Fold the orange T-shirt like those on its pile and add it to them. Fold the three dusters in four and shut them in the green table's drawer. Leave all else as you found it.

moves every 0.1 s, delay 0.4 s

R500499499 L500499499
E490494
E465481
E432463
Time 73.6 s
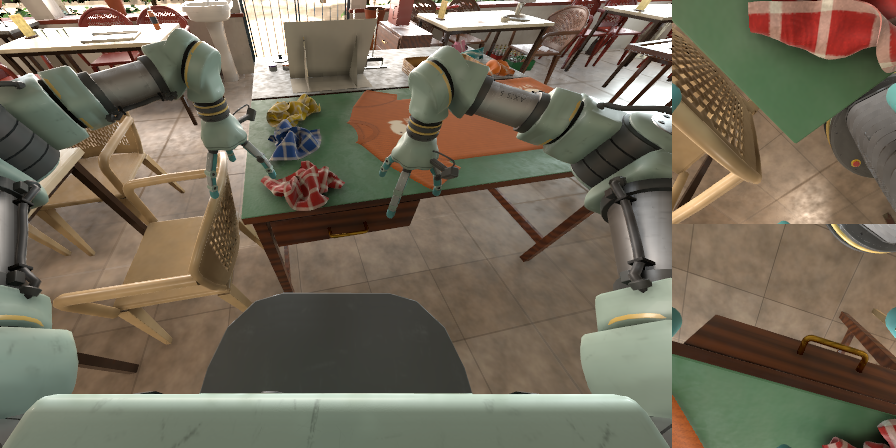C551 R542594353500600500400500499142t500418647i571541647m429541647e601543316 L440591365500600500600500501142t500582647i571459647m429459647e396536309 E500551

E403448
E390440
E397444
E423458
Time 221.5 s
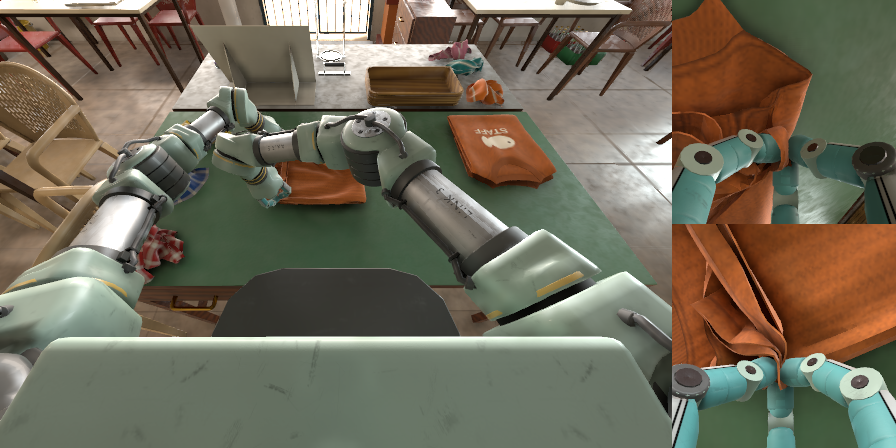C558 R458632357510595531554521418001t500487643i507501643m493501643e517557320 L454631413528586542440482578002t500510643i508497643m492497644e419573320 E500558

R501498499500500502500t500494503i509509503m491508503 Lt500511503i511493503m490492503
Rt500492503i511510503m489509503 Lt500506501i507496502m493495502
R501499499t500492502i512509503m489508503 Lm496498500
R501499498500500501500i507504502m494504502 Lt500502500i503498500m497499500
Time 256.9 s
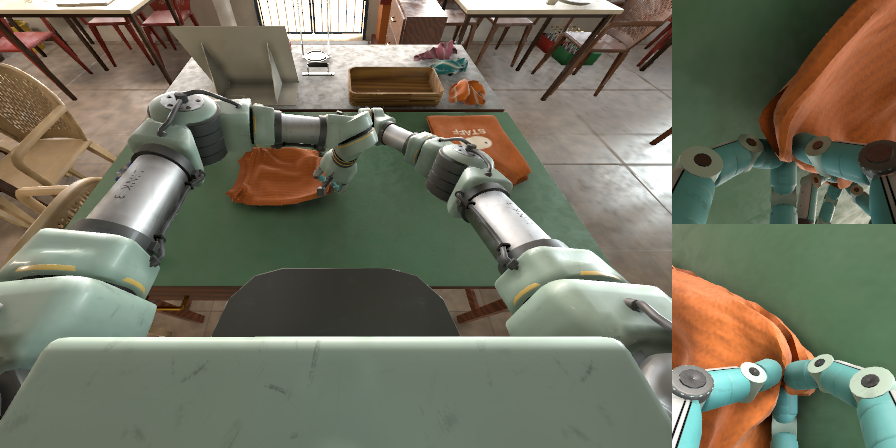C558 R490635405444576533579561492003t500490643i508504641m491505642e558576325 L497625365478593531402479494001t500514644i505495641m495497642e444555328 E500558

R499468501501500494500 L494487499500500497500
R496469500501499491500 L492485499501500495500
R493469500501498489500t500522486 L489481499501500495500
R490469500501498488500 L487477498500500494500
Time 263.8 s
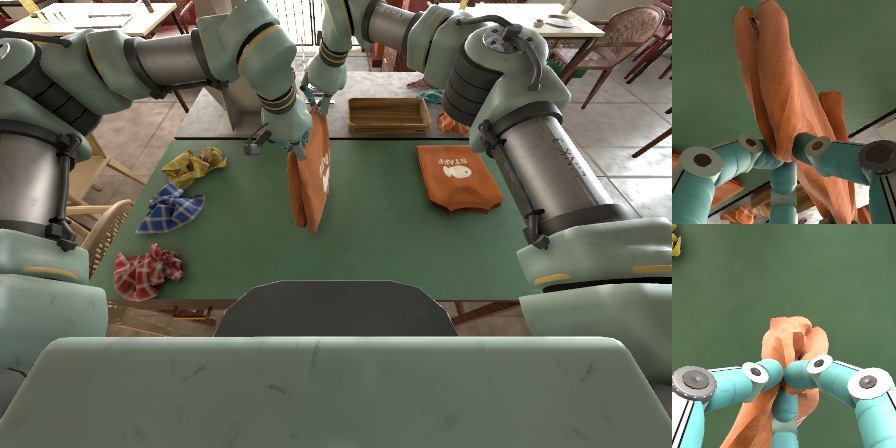C558 R488586400472591530590536476003t500490643i507505642m491506643e551536328 L478586355506595531401501516001t500513643i504495641m494496642e409537319 E500558

R518485480493513502500 L495485490499515496500
R518490481493513502500 L497490493500515497500
R520495480493514504500 L499494494501515498500
R521497480493515505500 L501497495502515499500
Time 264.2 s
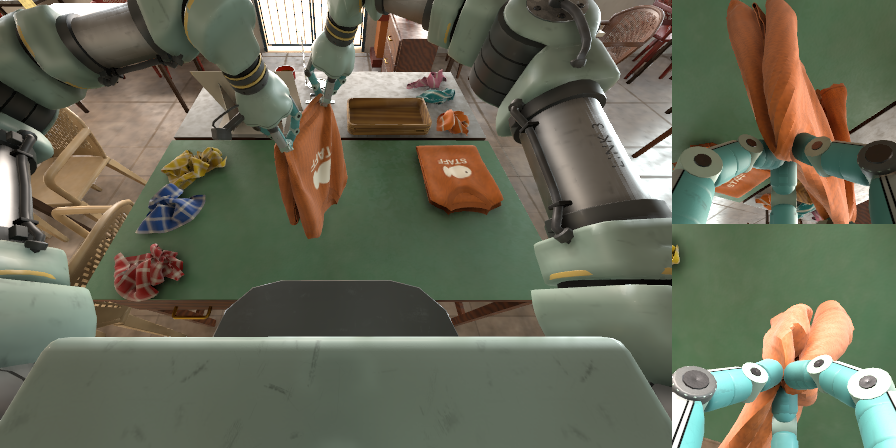C558 R493577394474593527585535461003t500490643i507505642m491506643e557528327 L475577351516595528405507531001t500513643i504495641m494497642e401534313 E500558

R523498479493516507500 L501499496503516500500
R525498478494516507500 L502499496503516500500i476516478
R526498478494516507500 L502499497504516500500
R526498478494515507500 L502498497504516501500
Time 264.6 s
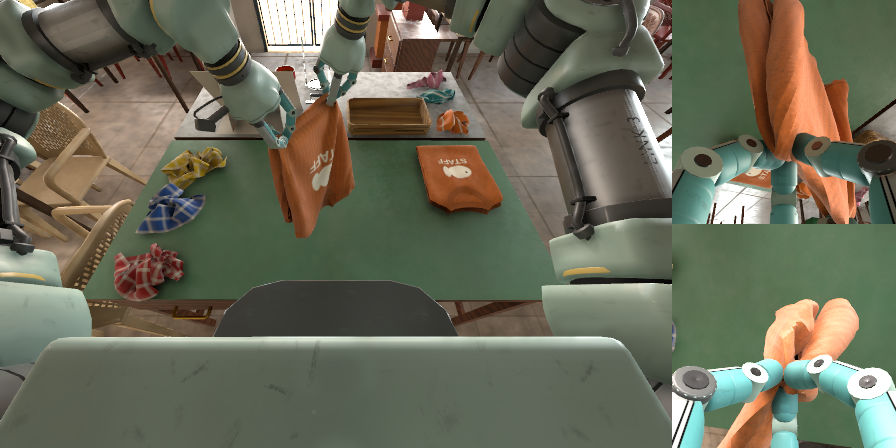C558 R498574388475594524577534446003t500490643i507505642m491506643e564525326 L474574349524594524412510547001t500513643i504495641m494497642e396534310 E500558

R525499477494515507500 L502498497504516501500
R524500477494515508500 L502498497504516501500
R522499477494516508500 L502498498504516500500t500476485
R521499477493516508500 L502499498504516500500
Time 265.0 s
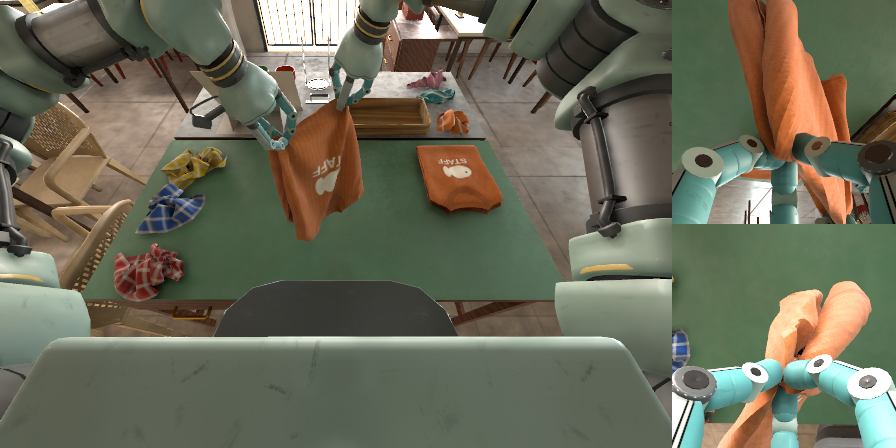C558 R505574382472593522563535431003t500490643i507504642m491506643e575525324 L474574348529593523422508562001t500513643i504495641m494497642e394535309 E500558

R519499477493516507500 L502499499504516500500
R517499477492516506500 L502499499505516501500
R515499477492516506500 L502498499505516501500m527516475
R514499478492516506500 L502498500505516501500i476517477
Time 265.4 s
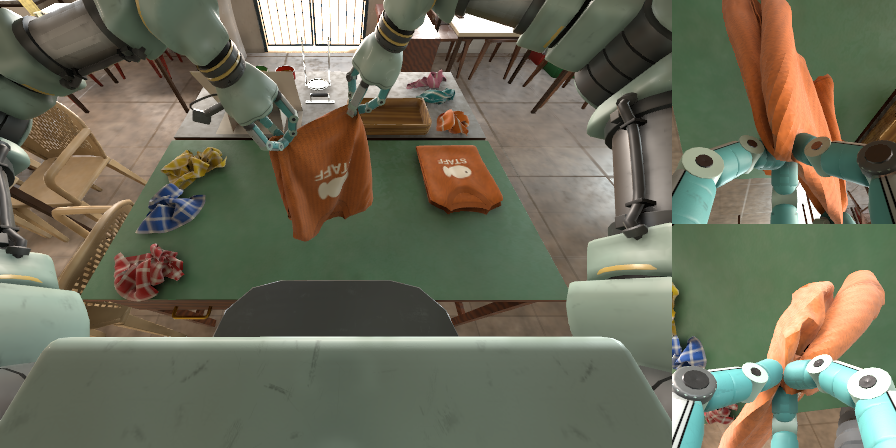C558 R513574375468592521548535419003t500490643i507504642m491506643e587526321 L475574348532592522435505576001t500513643i504495641m494497642e393536309 E500558

R514499477492515506500 L503498502505516501500
R513499477492515506500 L503499503506516501500
R512499477492515506500 L503499504506516501500
R511499476492516505500e517511492 L503499504506516501500m528515475
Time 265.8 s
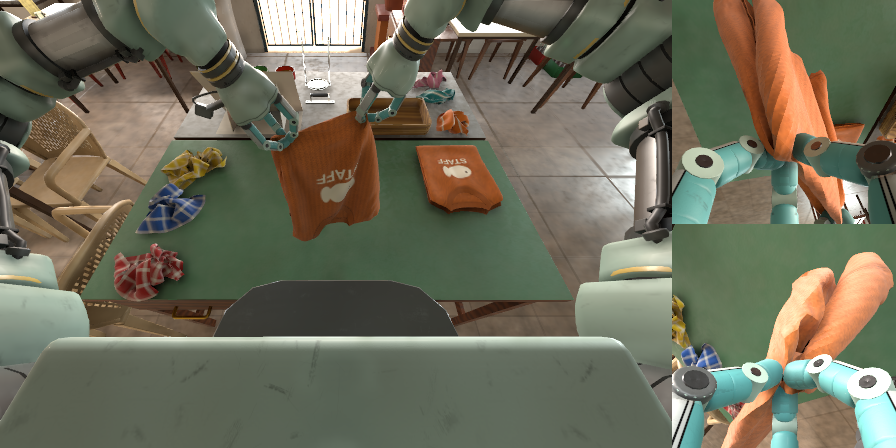C558 R518574367465592519528530409003t500490643i507504642m491506643e598529317 L475574348535591520452499588001t500513643i503495641m494497642e392536308 E500558

R510499476492516505500 L503499505505516501500
R509499477493515505500 L503499505505516501500
R507499480494513505500 L503499505505513501500
R506499484495510504500 L502499504504510501500
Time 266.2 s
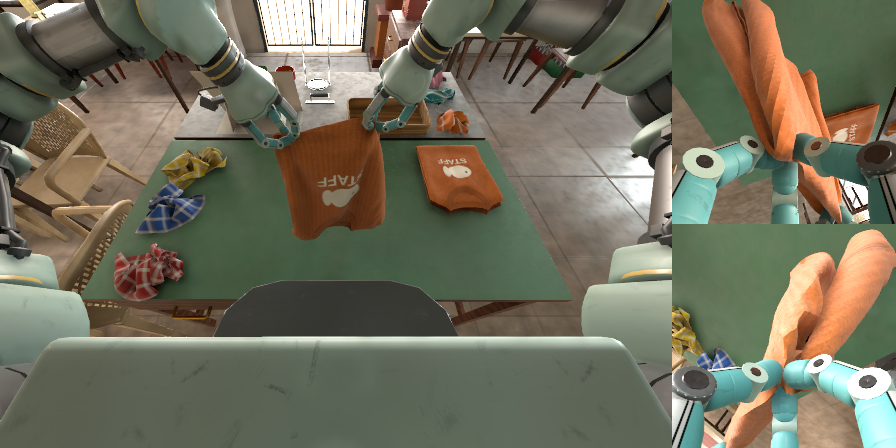C558 R522574361463591518512524404003t500490643i507504642m491506643e603530315 L476574349538591519466494594001t500513644i503495641m494497642e392537308 E500558

R503499489 L501498502503506501500
R502499494498503501500
L499498499
R500498498 L499499499500500500500
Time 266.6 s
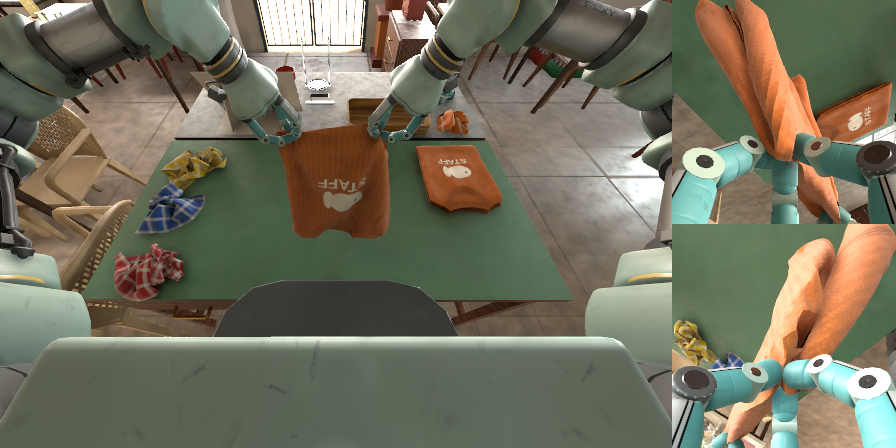C558 R524574354461590517495517402003t500490643i507504642m491506643e608533312 L477574351540590518483488598001t500512643i503495641m494497642e393537309 E500558

hold
L499499498
hold
hold
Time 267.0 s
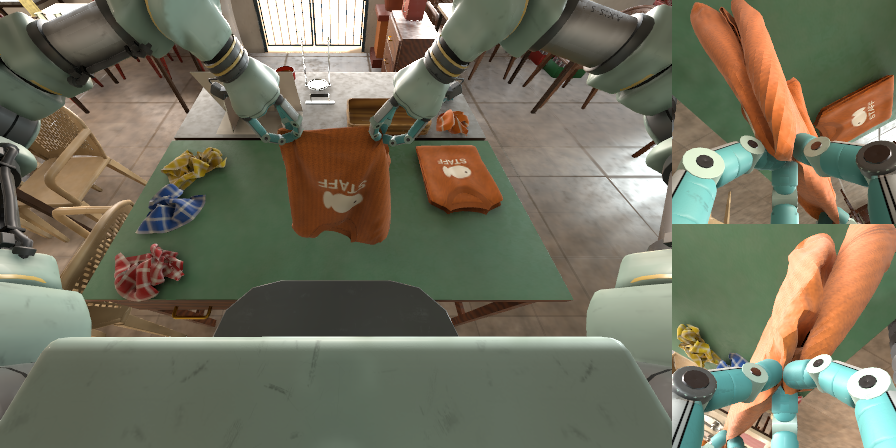C558 R525574352460590517491514401003t500490643i507504642m491506643e610534311 L478574352540590518487486598001t500512644i503495641m494497642e393537309 E500558

hold
hold
hold
hold
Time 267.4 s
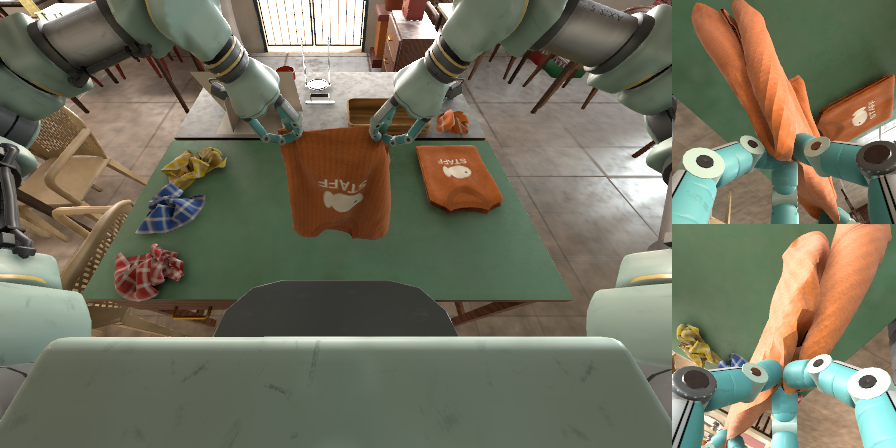C558 R525574352460590517491514401003t500490643i507504642m491506643e610534311 L478574352540590518487486598001t500512644i503495641m494497642e393537309 E500558

hold
hold
hold
hold
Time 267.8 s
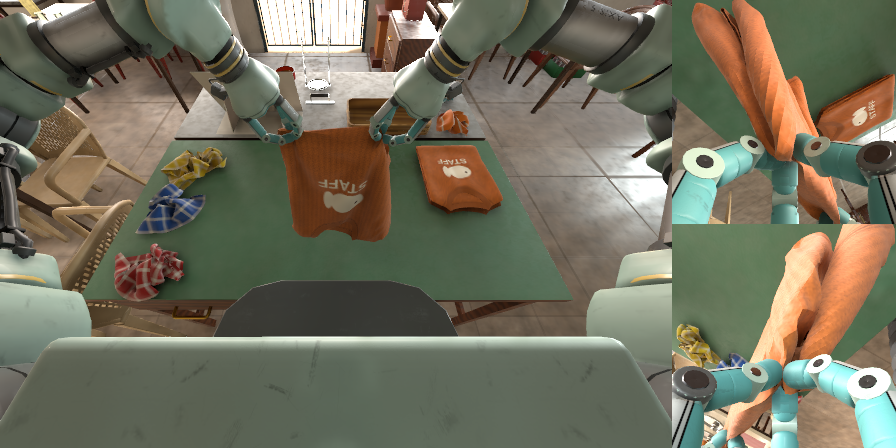C558 R525574352460590517491514401003t500490643i507504642m491506643e610534311 L478574352540590518487486598001t500512644i503495641m494497642e393537309 E500558

hold
hold
hold
hold
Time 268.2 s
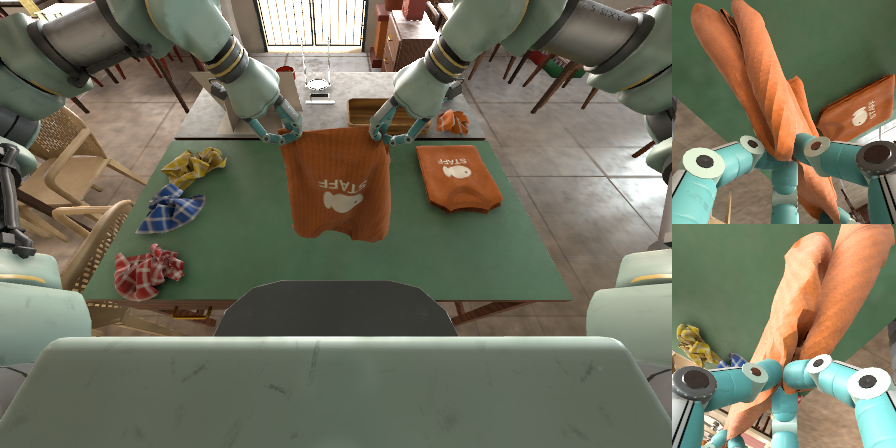C558 R525574352460590517491514401003t500490643i507504642m491506643e610534311 L478574352540590518487486598001t500512644i503495641m494497642e393537309 E500558

B500499500
B500496500
B499491500
B498486500
B498482500
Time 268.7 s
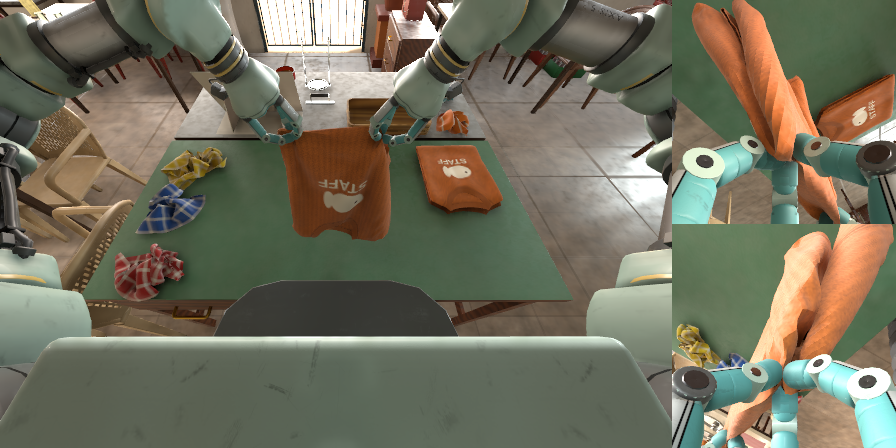C558 R525574352460590517491514401003t500490643i507504642m491506643e610534311 L478574352540590518487486598001t500512644i503495641m494497642e393537309 E500558

B498478500
B498474500
B497470501
B496466501
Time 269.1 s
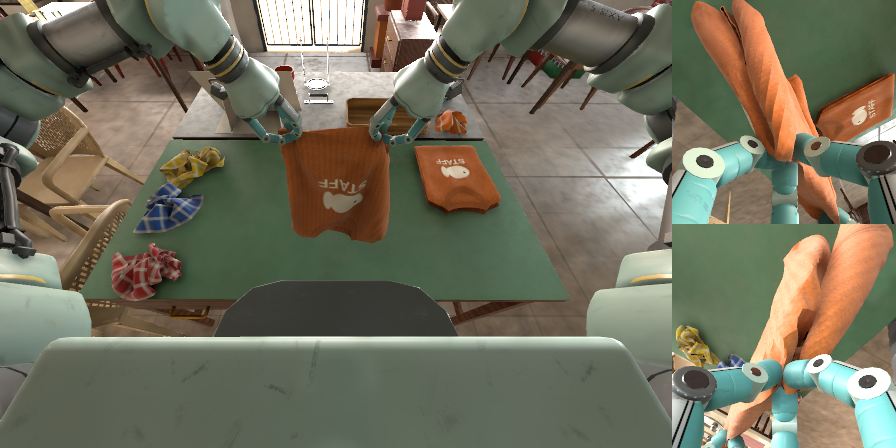C558 R525574352460590517491514401003t500490643i507504642m491506643e611534311 L478574352541590518487487598001t500512644i503495641m494497642e395537309 E500558

B496462500
L501498498 B496459500
B496455500
B495452500
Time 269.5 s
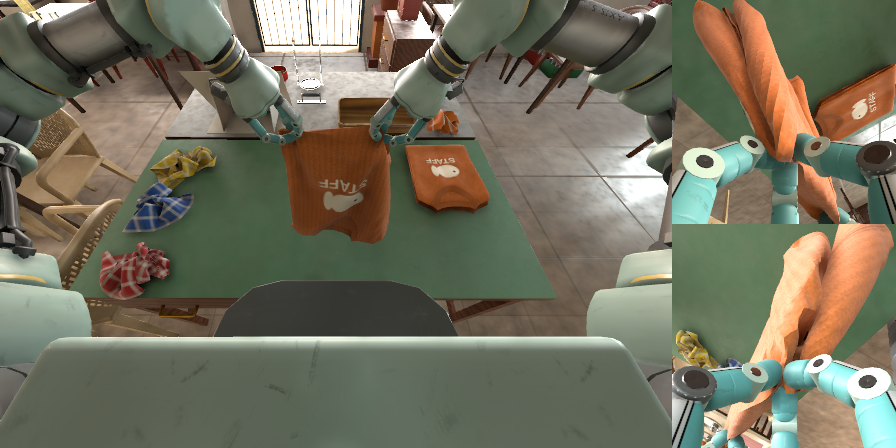C558 R525574352460590517491514401003t500490643i507504642m491506643e612534310 L478574352540590518487487598001t500512644i503495641m494497642e396537309 E500558

B495448500
B494446500
B494443501
B494440501
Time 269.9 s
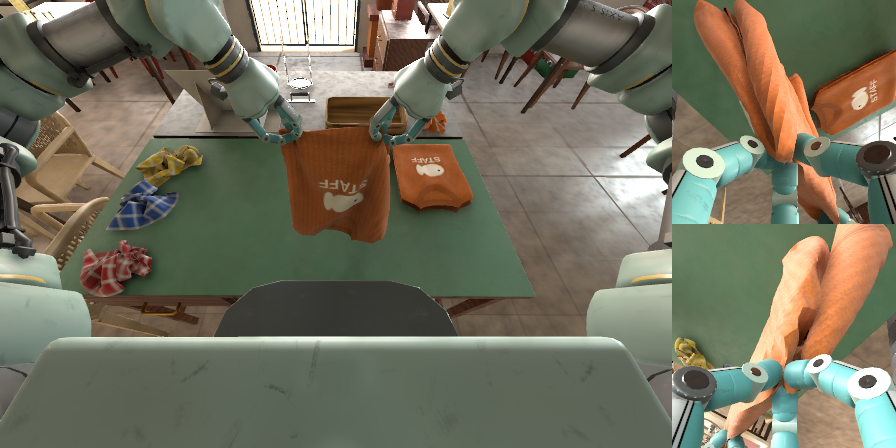C558 R525574352460590517491514401003t500490643i507504642m491506643e611534311 L478574352540590518487487598001t500512644i503495641m494497642e394537309 E500558

B494438500
B493436500
B493434500
B493432501
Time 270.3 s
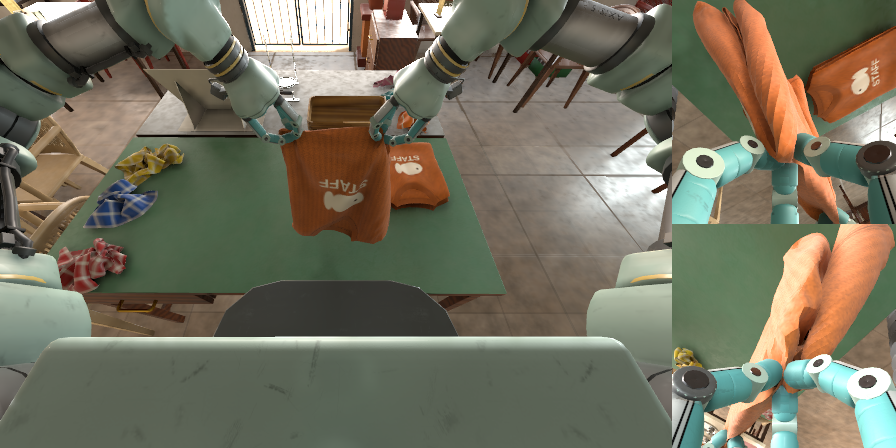C558 R525574352460590517491514401003t500490643i507504642m491506643e610534311 L478574352540590518487487598001t500512644i503495641m494497642e394537309 E500558

B493431500
B493430500
B493429500
B493429501
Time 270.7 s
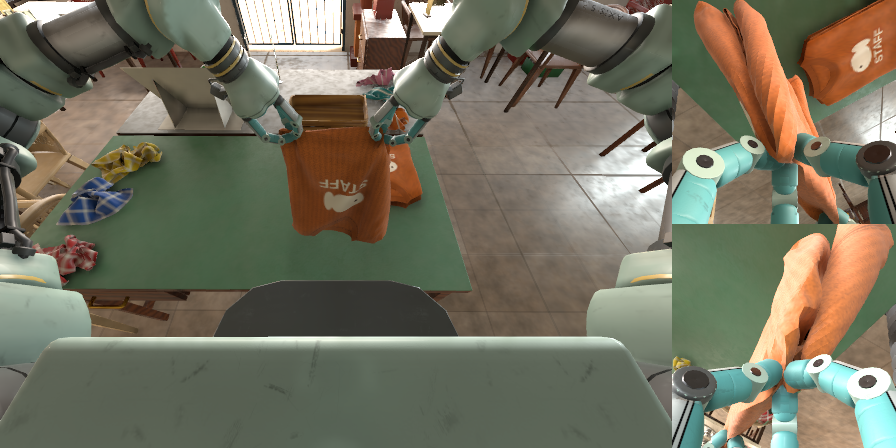C558 R525574352460590517491514401003t500490643i507504642m491506643e610534311 L478574352540590518487487598001t500512644i503495641m494497642e394537309 E500558

B492428501
B492428501
B493428500
B493429500
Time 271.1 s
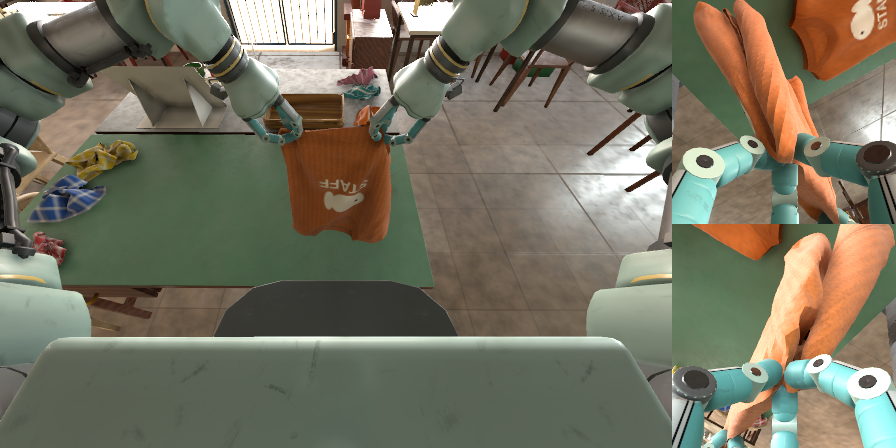C558 R525574352460590517491514401003t500490643i507504642m491506643e610534311 L478574352540590518487487598001t500512644i503495641m494497642e393537309 E500558

B493430500
B493431501
B493431500
B493433500
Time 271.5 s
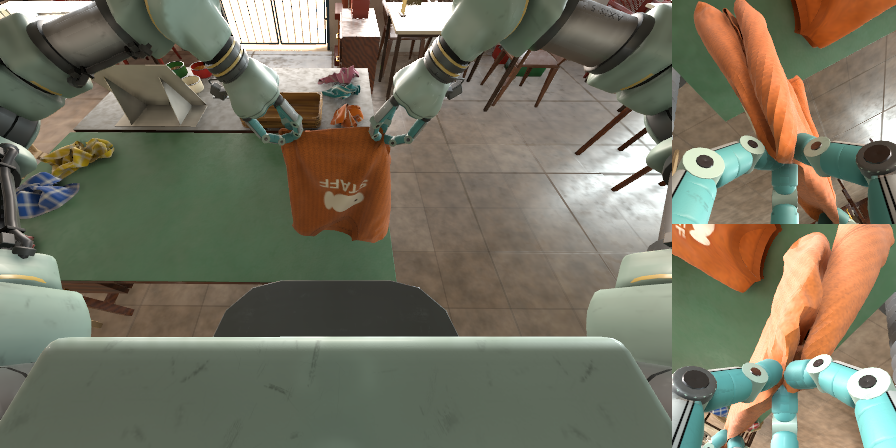C558 R525574352460590517491514401003t500490643i507504642m491506643e610534311 L478574352540590518487486598001t500512644i503495641m494497642e393537309 E500558

B493435500
B494437501
B494439501
B494442500
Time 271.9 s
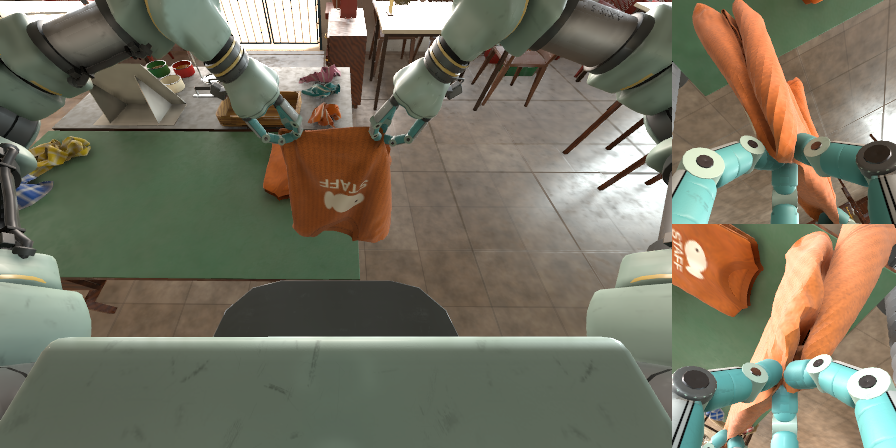C558 R525574352460590517491514401003t500490643i507504642m491506643e610534311 L477574352540590518487487598001t500512644i503495641m494497642e393537309 E500558

B494445500
B495447500
B495450501
B495453501
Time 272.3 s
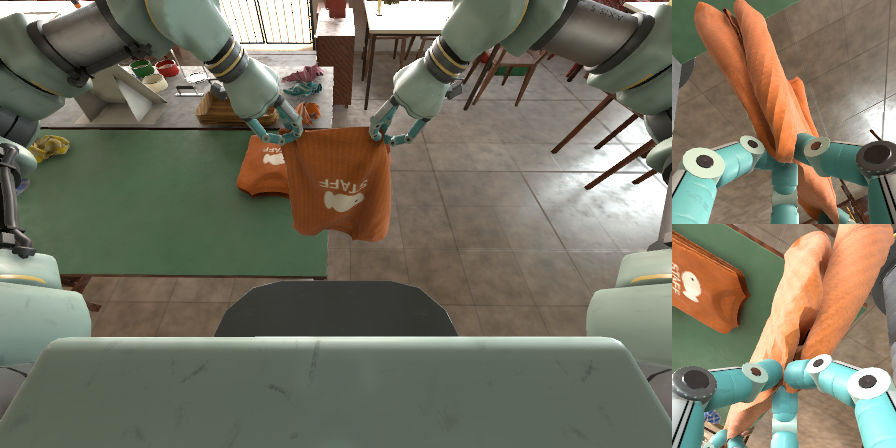C558 R525574352460590517491514401003t500490643i507504642m491506643e609534311 L477574352540590518487486598001t500512644i503495641m494497642e393537309 E500558

B495457500
B496461500
B497465500
B497468500
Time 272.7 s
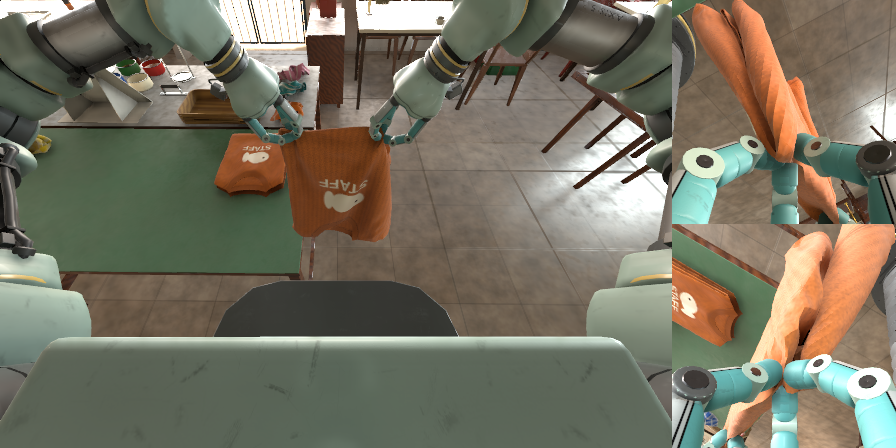C558 R525574352460590517491514401003t500490643i507504642m491506643e612534311 L477574352540590518487487598001t500512644i503495641m494497642e395537309 E500558

B497472500
B497476500
B498480500
B499485500
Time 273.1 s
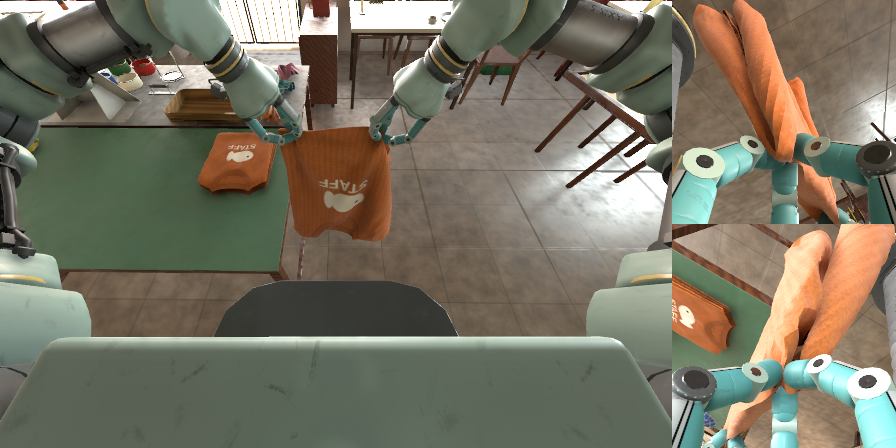C558 R524574352460590517491514401003t500490643i507504642m491506643e609534311 L477574352540590518487486598001t500512644i503495641m494497642e392537309 E500558

B499489500
B499493500
hold
B502498503
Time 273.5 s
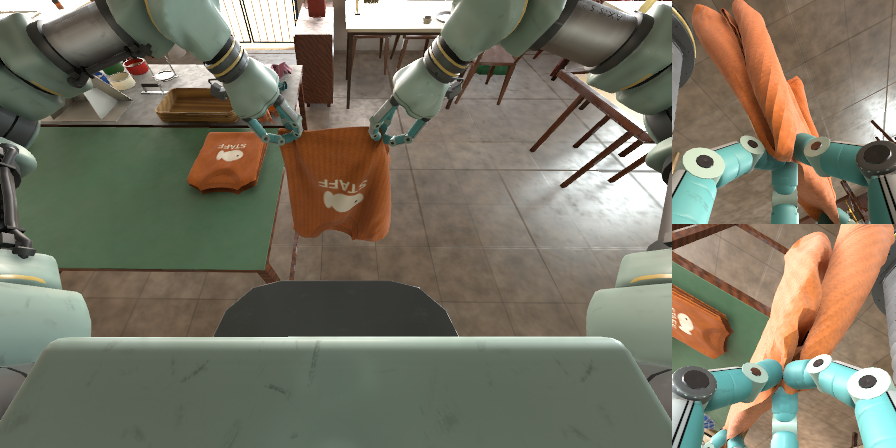C558 R524574352460590517491514401003t500490643i507504642m491506643e609534311 L477574352540590518487487598001t500512644i503495641m494497642e393537309 E500558

B505496507
B510492511
B513488515
B517484519
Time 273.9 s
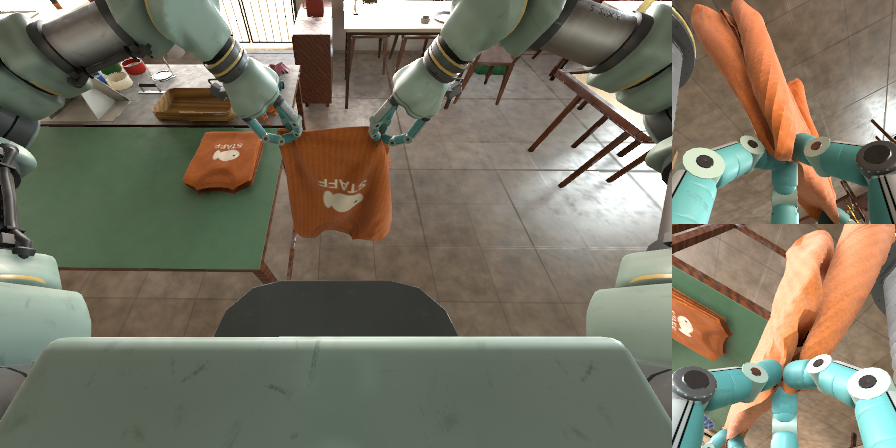C558 R524574352460590517491514401003t500490643i507504642m491506643e609534311 L477574352540590518487487598001t500512644i503495641m494497642e392537309 E500558

B521481523
B525479527
B527476531
B531473535
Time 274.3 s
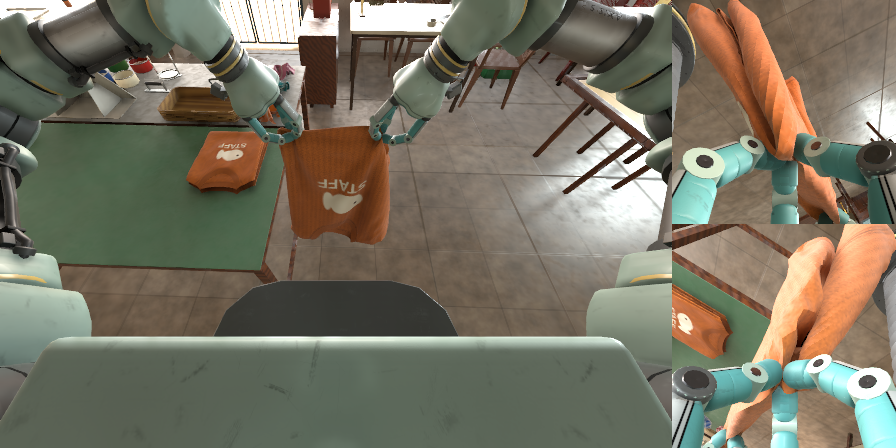C558 R525574353460590517491515401003t500490643i507504642m491506643e611534312 L478574353540590518487486598001t500512644i503495641m494497642e395537310 E500558

B534470539
B537468543
B540466545
B544463548
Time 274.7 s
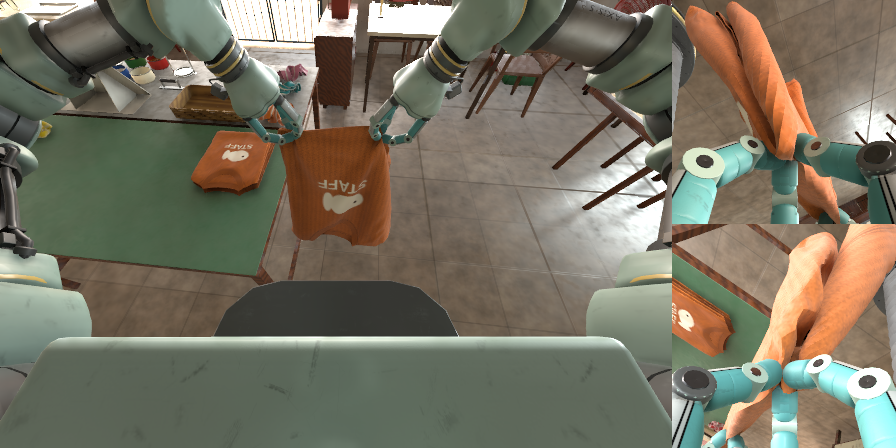C558 R525574353460590517491514401003t500490643i507504642m491506643e610534311 L478574352540590518487487598001t500512644i503495641m494497642e393537310 E500558

B546461551
B548459554
B550458556
Ri474485478 B552457558
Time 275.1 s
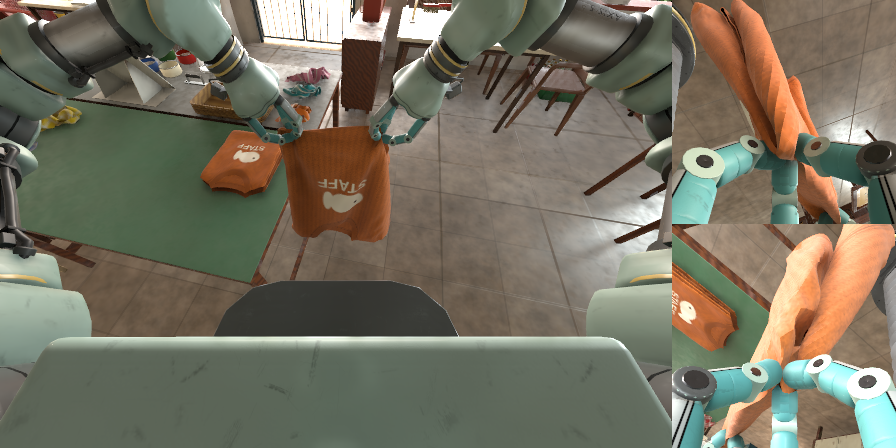C558 R525574353460590517491514401003t500490643i507504642m491506643e610534312 L478574352540590518487486598001t500513644i503495641m494497642e394537310 E500558

B554455560
B556454561
B557453563
B557453563
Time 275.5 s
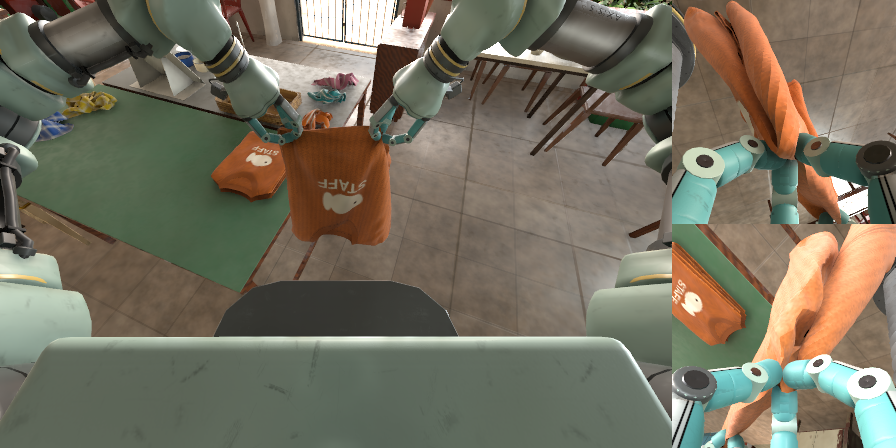C558 R525574353460590517491514401003t500490643i507504642m491506643e609534311 L477574352540590518487487598001t500513644i503496641m494497642e393537310 E500558

B558452564
B559452565
B559451565
B558452564
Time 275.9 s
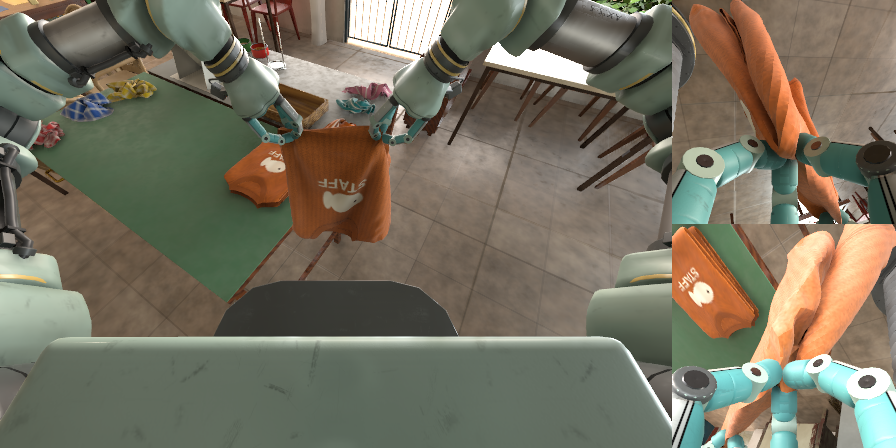C558 R525574353460590517491514401003t500490643i507504642m491505643e609534312 L477574352540590518487486598001t500513644i504496641m494497642e393537310 E500558

B557452564
B557453563
B556453562
B555455561
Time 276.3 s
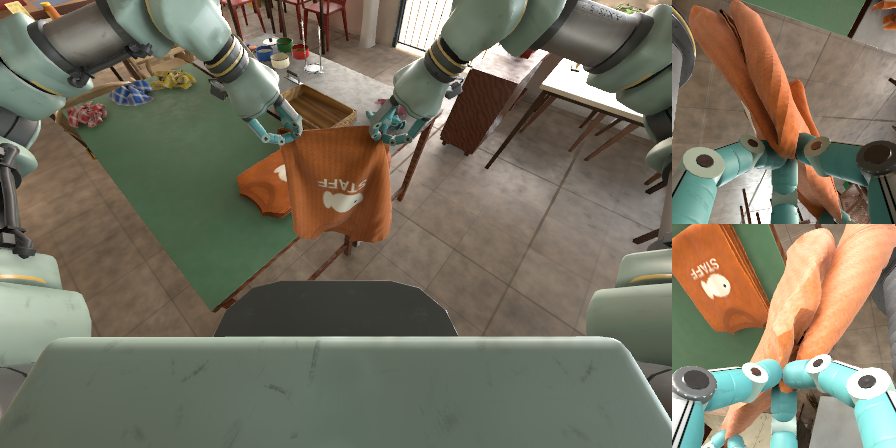C558 R525574352460590517491514401002t500491643i507504642m491505643e609534311 L477574352540590518487486598001t500513644i504496641m494497642e393537310 E500558

B553456560
B552457557
B550458555
B547460552
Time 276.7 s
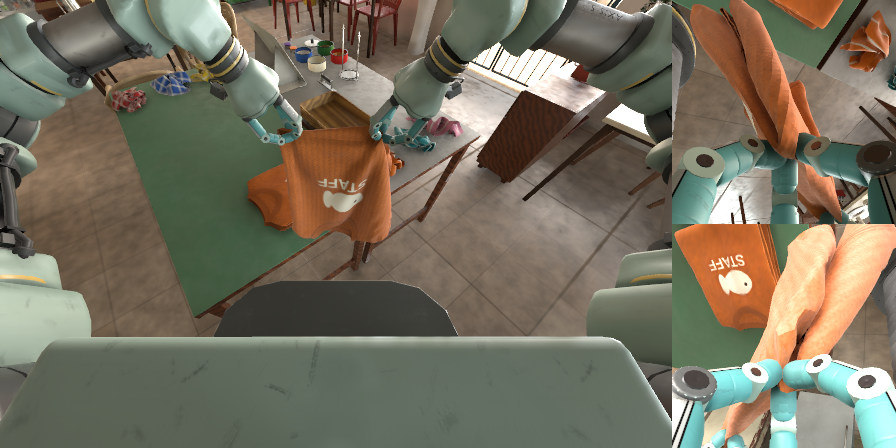C558 R525574352460590517491514401002t500491643i507504642m491505643e609534311 L477574352540590518487486598001t500513644i504496641m494497642e393537309 E500558

B544462550
B542465547
B539467544
B536469540
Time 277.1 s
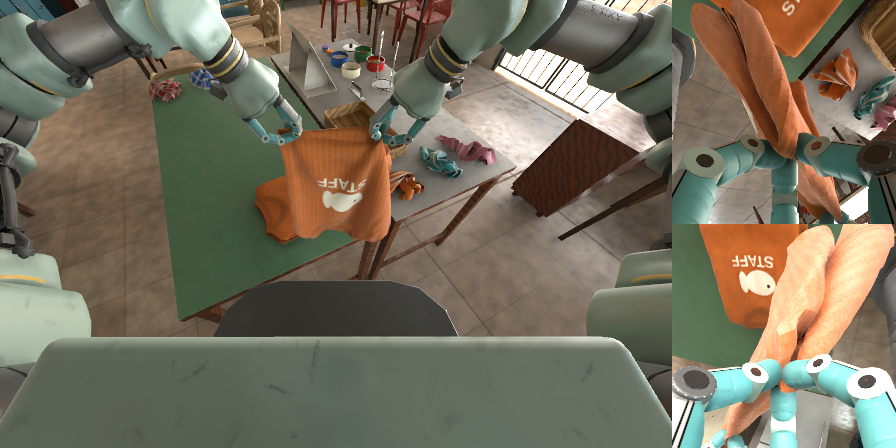C558 R525574352460590517491514401002t500491643i507504642m491504643e609534311 L477574352540590518487487598001t500513644i504496641m494497642e393537309 E500558

B533471537
B530474534
B526477530
B522480526
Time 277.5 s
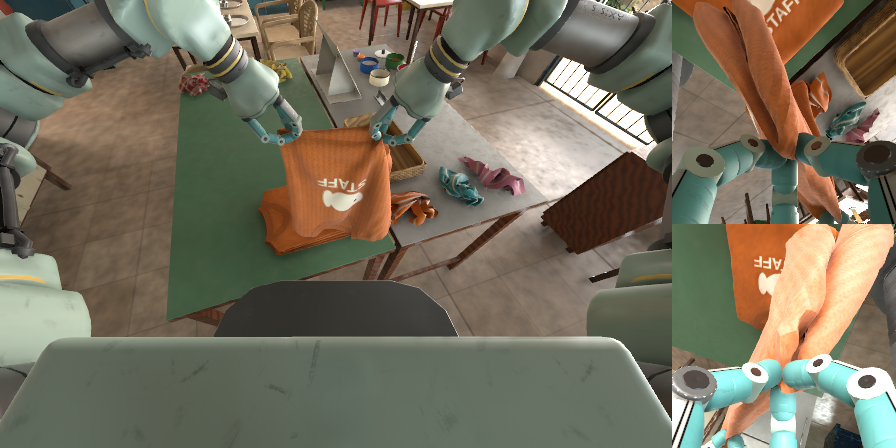C558 R524574352460590517491514401002t500491643i507504642m491504643e609534311 L477574352540590518487486598001t500513644i504496641m494497642e392537309 E500558

B519483521
B515487517
B511490513
B507493509
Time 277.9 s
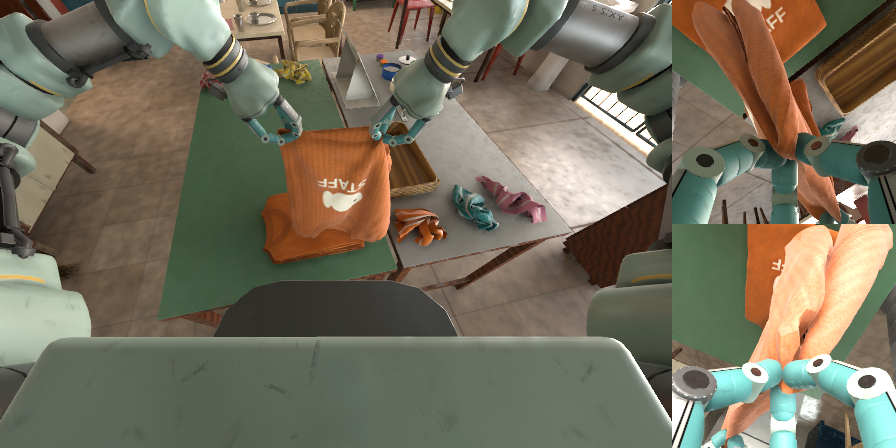C558 R525574352460590517491514401002t500491643i507504642m491504643e609534310 L477574352540590518487487598001t500513644i504496641m494497642e393537308 E500558

B504496505
hold
hold
hold
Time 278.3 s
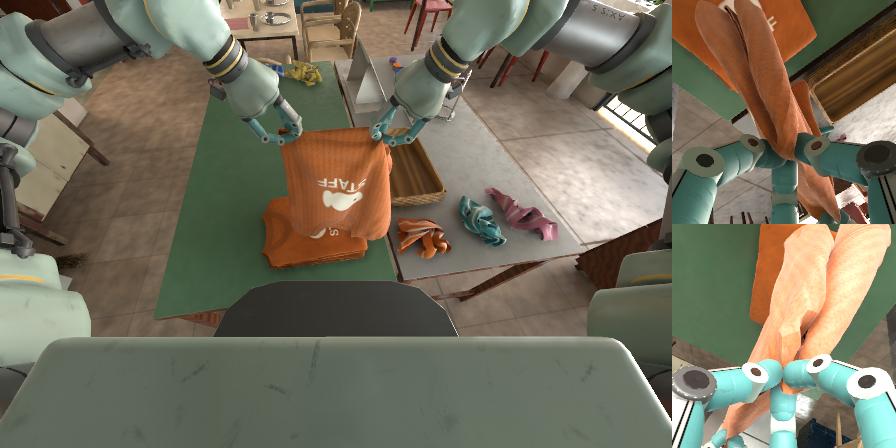C558 R525574352460590517491514401002t500491643i507504642m491504643e609534310 L477574351540590518487487598001t500513644i504496641m494497642e393537308 E500558

hold
hold
hold
hold
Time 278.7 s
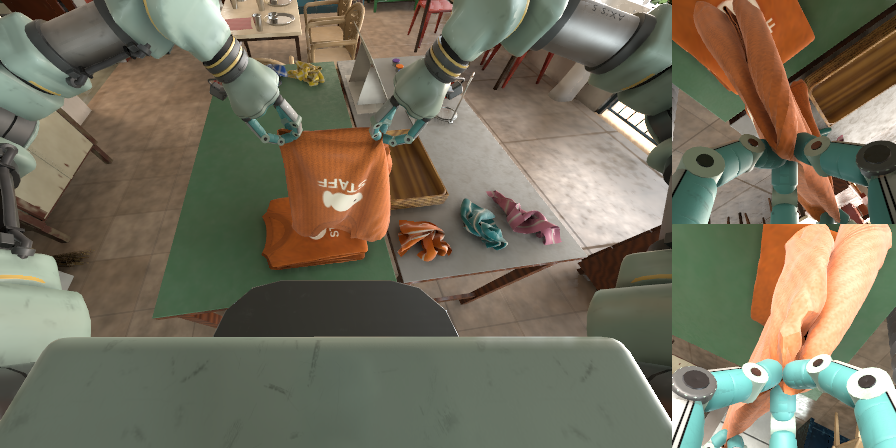C558 R525574352460590517491514401002t500491643i507504642m491504643e610534311 L477574352540590518487486598001t500513644i504496641m494497642e393537309 E500558

hold
hold
hold
hold
